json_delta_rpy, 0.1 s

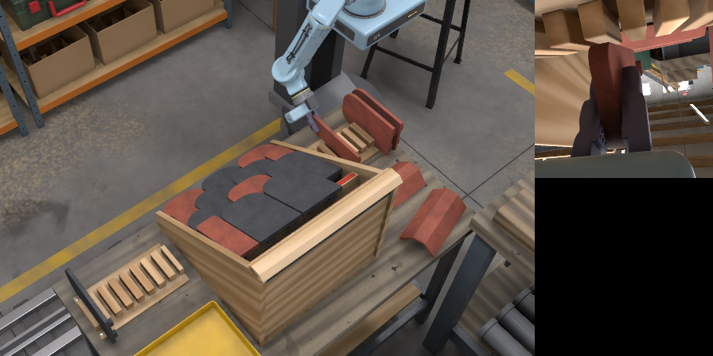R 354 -475 69, 81 -2 -58, 3 100 0, 10. Base. Camera 1302 -1536 1723, -44 39 -81, 65 76 2

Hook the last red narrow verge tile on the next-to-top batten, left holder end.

{"arm": {"position": {"x": -7.9, "y": -5.5, "z": 18.4}, "rotation": {"roll": -3.0, "pitch": -0.2, "yaw": -0.3}, "grip": 0.00}}
